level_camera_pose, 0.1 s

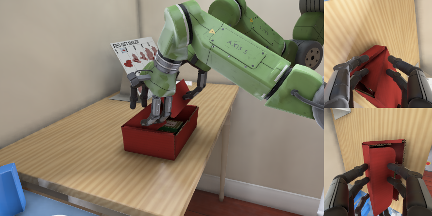R 49 201 705, -47 86 20, 79 51 -34, 42, tips 18 -29 147, 18 29 147, -18 29 146, -18 -29 147. L -53 226 582, -38 86 35, -51 -51 69, 42, tips 18 29 147, 18 -29 146, -18 -31 147, -18 28 147. Base. Camera 357, -1 35 94, 100 3 0
R512550426453586520579551466042t500500500i500500500m500500500r500500500 L487556396462586535449449569042t500500500i500500500m500500500r500500500 B500500500

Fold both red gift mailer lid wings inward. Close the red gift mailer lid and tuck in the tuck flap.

R512551426453586520579552466042t500500499i500500499m500499500 L487556396461586535449449569042m500503500r500499500
